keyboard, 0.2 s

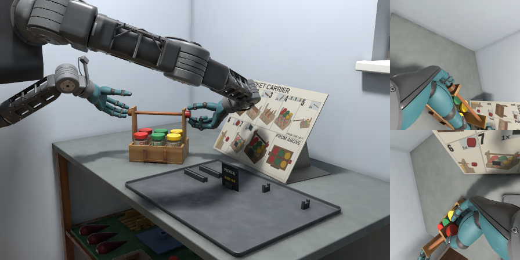R -10 310 1423, -98 1 20, 9 90 42, 36, tips 15 21 124, 24 72 125, 6 73 125, -10 40 65. L -236 264 1420, 97 22 12, 23 -60 -77, 96, tips 15 12 123, 21 -106 124, 4 -106 125, -13 -107 122. Base. Camera 474, 0 25 97, 100 0 0

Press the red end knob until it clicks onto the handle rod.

R> d11 f8 w2 q1 x1 ring 0 0 1
